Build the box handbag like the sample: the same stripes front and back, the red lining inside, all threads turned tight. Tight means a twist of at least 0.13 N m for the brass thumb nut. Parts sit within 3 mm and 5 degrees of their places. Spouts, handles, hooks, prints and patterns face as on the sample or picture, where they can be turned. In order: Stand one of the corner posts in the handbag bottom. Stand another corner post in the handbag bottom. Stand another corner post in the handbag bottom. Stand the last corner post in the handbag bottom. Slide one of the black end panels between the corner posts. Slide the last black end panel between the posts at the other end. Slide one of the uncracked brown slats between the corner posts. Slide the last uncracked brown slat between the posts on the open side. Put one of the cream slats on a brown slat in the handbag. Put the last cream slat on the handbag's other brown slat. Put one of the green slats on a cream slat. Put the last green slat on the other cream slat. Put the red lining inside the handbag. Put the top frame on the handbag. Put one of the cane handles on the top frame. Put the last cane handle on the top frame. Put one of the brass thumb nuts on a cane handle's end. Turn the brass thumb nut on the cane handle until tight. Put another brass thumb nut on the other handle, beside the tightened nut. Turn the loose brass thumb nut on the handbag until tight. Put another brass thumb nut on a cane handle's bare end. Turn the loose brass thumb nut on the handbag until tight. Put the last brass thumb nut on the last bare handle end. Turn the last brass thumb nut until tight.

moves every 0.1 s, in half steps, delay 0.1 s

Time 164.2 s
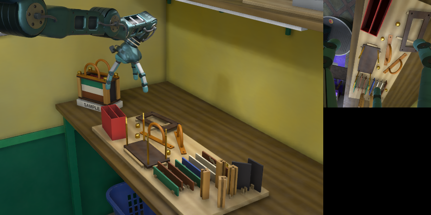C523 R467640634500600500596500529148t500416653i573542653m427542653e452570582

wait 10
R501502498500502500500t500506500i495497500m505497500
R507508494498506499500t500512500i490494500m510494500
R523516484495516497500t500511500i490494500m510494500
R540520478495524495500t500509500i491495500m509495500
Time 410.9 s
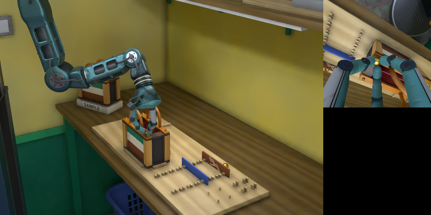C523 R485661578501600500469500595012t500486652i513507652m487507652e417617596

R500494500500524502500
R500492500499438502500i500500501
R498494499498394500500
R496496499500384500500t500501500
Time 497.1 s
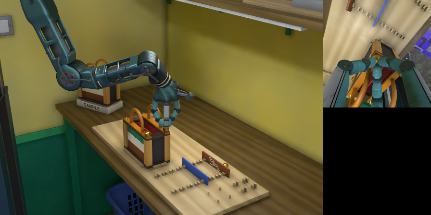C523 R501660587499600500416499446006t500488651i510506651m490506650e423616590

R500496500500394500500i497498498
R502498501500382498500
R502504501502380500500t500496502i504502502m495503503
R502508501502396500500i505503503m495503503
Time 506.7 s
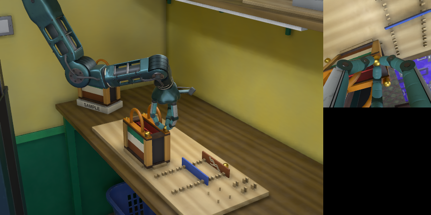C523 R501661587500600499445499417013t500484653i512507652m487507653e429613588

R498502500500616500500
R498496500500550498500
R498492500500456498500
R500494500500400500500
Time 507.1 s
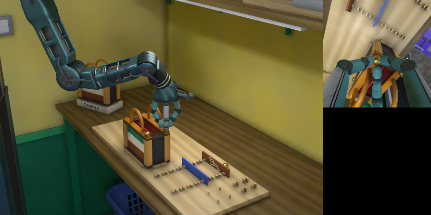C523 R501660587500600499422499437013t500485653i513508653m487507652e424615590

R502498500500384502500
R502502500500382502500
R502506500502386500500
R502510500502452500500
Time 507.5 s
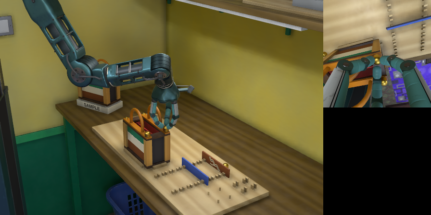C523 R501661587500600499496499400013t500485653i513508653m487507652e436609586

R500512500500544500500
R498510500500602500500
R496510499500618500500m501500501
R498506500500620500500
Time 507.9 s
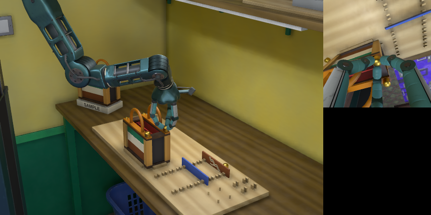C523 R501661587500600499446499416013t500485653i513508653m487507652e429613588

R498500500500618500500
R498496500500552498500i499499499
R498494500500460498500
R500494500500402500500i498499499
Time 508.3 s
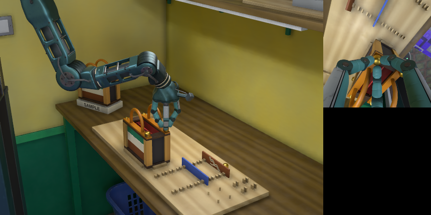C523 R501661587499600499422499437014t500485653i513508652m487507653e424615590

R502496500500384500500
R503500497500382500500i499500500
R502506500502386500500
R502510501502452501500
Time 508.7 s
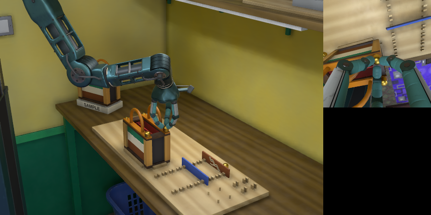C523 R501661587500600499496499400012t500486653i512507652m487507653e436609586

R500512502500544502500
R498512500498602500500i501500500m500500499
R496510501500620498500i501501501
R498506500500622500500
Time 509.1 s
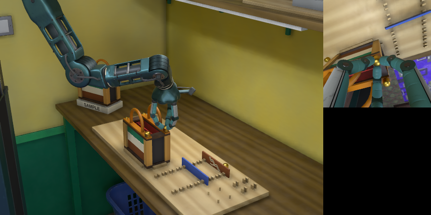C523 R501661587500600499446499416013t500485652i513507652m487507652e428613588

R498502500500618500500
R500498500500552498500
R498494500500458498500
R498494499500402500500
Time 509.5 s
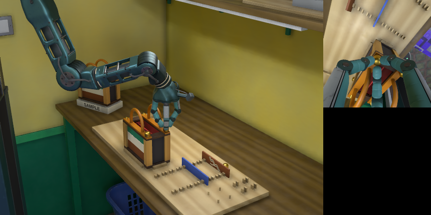C523 R501661588499600499422499437014t500485653i514508653m487508652e424615590

R501496498500386500500
R504500499502382500500
R502506501502384500500
R500510502500452500500
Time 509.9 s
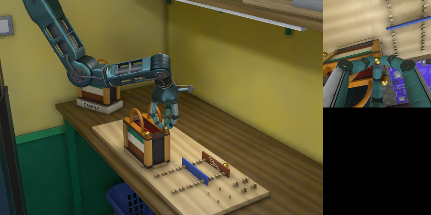C523 R501661587500600500497500400013t500486653i513508653m487508652e436609586

R500512500500546500500
R498510499500602500500
R498508499500618500500i499500499
R498506500500620500500
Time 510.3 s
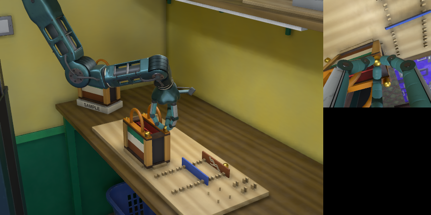C523 R501661587500600500446500416014t500485653i514508653m487508652e429613588

R498500500500618500500m501500501
R498496500500552500500
R498492500500460498500i498499500
R500492498500402500500
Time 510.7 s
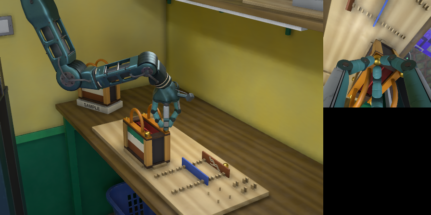C523 R501661588499600500422499437014t500485653i513508652m487507653e424615590

R501496498500384500500
R504502499500382500500i500500499
R502506501502386500500i501500500
R500510502502452500500
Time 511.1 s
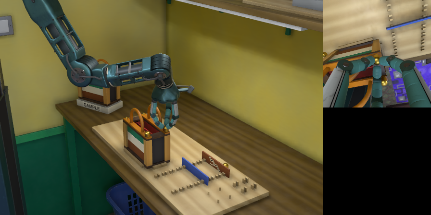C523 R501661587500600499496499400012t500486652i512507652m487507653e436609586

R500512500500544500500
R498512499498602500500t500499500m500500499
R498510499500618500500
R498506500500622500500
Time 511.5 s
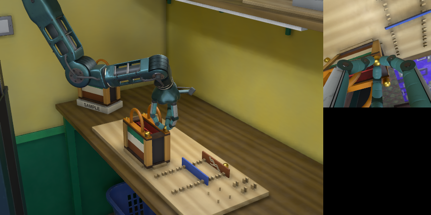C523 R501661587500600499446499416013t500485652i513507652m487507652e429613588

R498502500500618500500
R498496500500552498500
R498492500500458498500i500500501m501500500
R500494500500402500500t500501500
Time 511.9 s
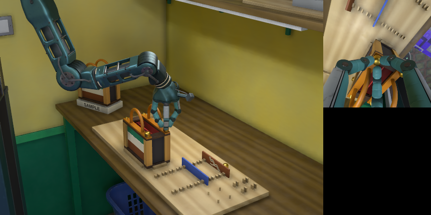C523 R501661587499600499422499437014t500485652i513508653m487508652e424615590

R501496498502384500500
R503502497502382500500
R502506500500384500500i500500499
R500510502500452500500
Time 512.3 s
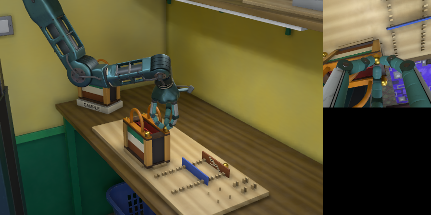C523 R501661587500600499497499400012t500486652i513507653m488507652e437609586

R499512502500546500500
R498512500500602500500
R498510499500618500500t500499500
R498506499500622500500t500499501
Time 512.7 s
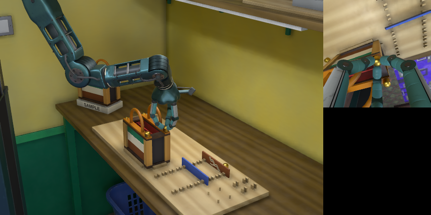C523 R501661587500600499446499416013t500485652i513508652m487507652e429613588

R498502500500620500500m500500501
R500496500500552498500
R498492500500458498500i499499501
R500494500500400500500
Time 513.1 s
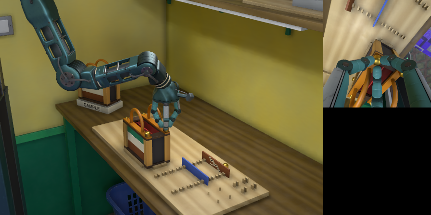C523 R501660587499600499422499437014t500485653i513508653m487507653e424615590

R502496500500384500500i499500500
R503500497502382500500
R502504500502384500500
R502504501502418500500
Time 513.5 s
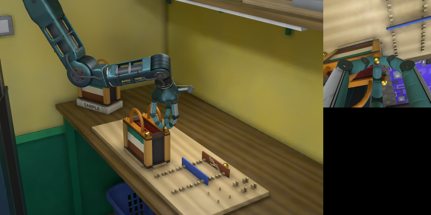C523 R501661587500600500497500400013t500485653i512507653m487507653e436609585

R500502502500464500500
hold
Rm500500499
hold
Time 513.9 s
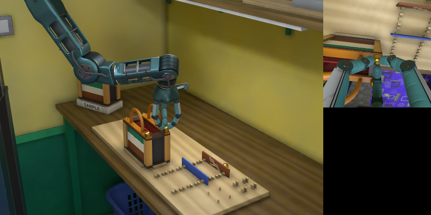C523 R501661587500600500513500401013t500485653i513507653m487507653e439608585

R500506500500534500500
R500512500500582500500
R498512500500610500500
R498508500500618500500t500501499
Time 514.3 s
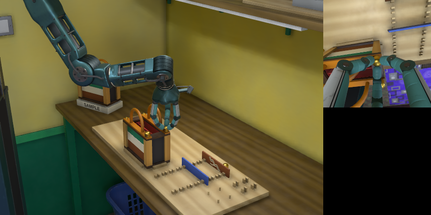C523 R501661587500600499465499406013t500485653i513507652m487508652e432612587

R498506500500620500500m500500501
R498500500500618500500
R498496500500550500500
R498492500500458500500
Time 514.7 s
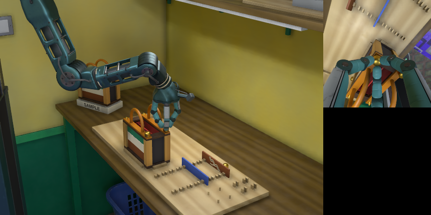C523 R501661587499600500414499449014t500485652i513508653m487508653e423616590

R500492498500400500500
R501496498500384500500
R502502500502382500500
R502508501502384500500
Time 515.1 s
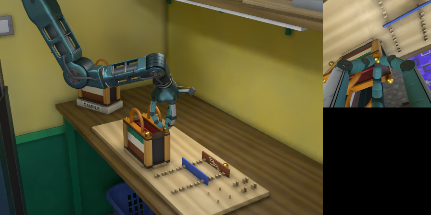C523 R501660587500600499475499403013t500486652i513507653m487508653e433611586

R502510501502452500500
R500512502500544500500
R498510500498602500500t500499501
R496508499500618500500m501499499
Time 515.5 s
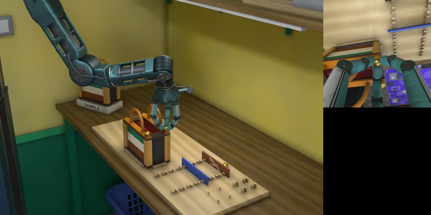C523 R501661587500600499465499406013t500485652i513507652m486508653e432612587

R498506500500622500500
R498500500500618500500
R498496500500552500500
R498492500500460498500
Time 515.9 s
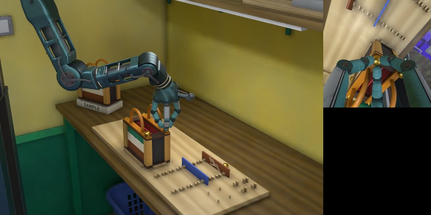C523 R501661587499600500414499449014t500485653i513508653m487507652e423616590

R500494500500402500500t500501500
R501496498502384500500
R503502497502382500500
R504506499502384500500
